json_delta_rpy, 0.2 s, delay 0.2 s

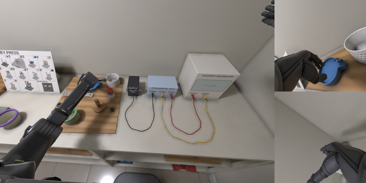R 518 -311 1444, 96 29 0, 28 -90 -33, 81, tips 13 -10 103, 18 89 104, 3 90 105, -11 90 102, -24 88 86. L 659 348 966, 21 22 -95, -83 -47 -29, 20, tips 12 -23 105, 20 -56 105, 5 -56 105, -8 -34 56, -18 -33 50. Base. Camera 132 4 1494, 66 4 -75, 5 -100 0

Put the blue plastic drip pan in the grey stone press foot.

{"left": {"position": {"x": 1.6, "y": 0.3, "z": -9.2}, "rotation": {"roll": -1.8, "pitch": -0.3, "yaw": 7.0}, "grip": 0.24}}
